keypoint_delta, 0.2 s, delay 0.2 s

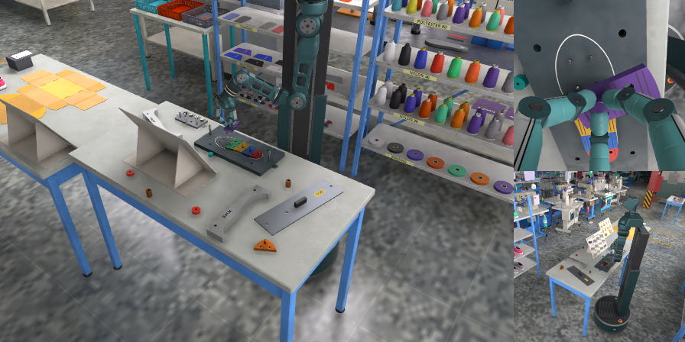R -142 1089 1736, 0 100 0, 97 0 23, 9, tips 0 -13 151, 10 6 152, -11 7 151. Base. Camera 1204, -1 62 78, 100 1 0

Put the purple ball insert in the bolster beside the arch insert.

R500500501508500502491499498t500514493i480491487m520491487 B576494407
